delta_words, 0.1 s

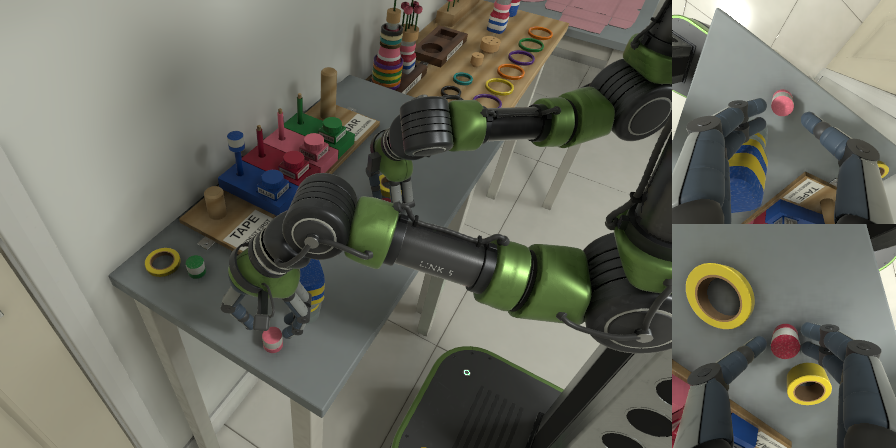R 115 667 687, 0 100 0, 47 0 -88, 37, tips 0 -28 145, 12 26 146, -12 26 146. L -74 628 399, 0 100 0, -100 0 4, 37, tips 0 27 145, 12 -27 147, -12 -27 147. Base. Camera 689, 2 72 69, 100 -3 0

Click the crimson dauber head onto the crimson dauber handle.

R right 0 close 8t500503500i500496500m500497500 L right 0 close 1t500500499i500500500m500500500
